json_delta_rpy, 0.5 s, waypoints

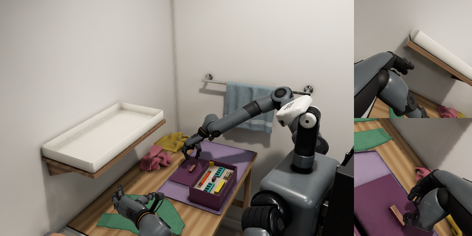R 656 -173 105, -1 0 -100, 81 59 -1, 27, tips 17 25 124, 25 68 125, 6 69 124, -13 40 67. L 457 359 311, 57 -77 -28, -81 -57 -10, 96, tips 17 13 122, 29 -106 123, 6 -107 125, -18 -107 121. Base. Camera -204 837 974, 62 -65 -43, -74 -67 -4

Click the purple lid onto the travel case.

{"right": {"position": {"x": 3.8, "y": -0.5, "z": -47.7}, "rotation": {"roll": 0.2, "pitch": -0.6, "yaw": -21.9}, "grip": 0.27, "thumb": {"thumb_x": 0.1, "thumb_y": 0.3, "thumb_z": 0.0}, "index": {"index_x": -0.3, "index_y": -0.7, "index_z": -0.8}, "middle": {"middle_x": 0.0, "middle_y": -0.4, "middle_z": 0.0}, "ring": {"ring_x": -0.1, "ring_y": 0.0, "ring_z": 0.1}}, "left": {"position": {"x": -0.1, "y": -0.1, "z": 0.1}}, "base": {"forward": 0.1, "left": 0.0, "turn_left": 0.0}}
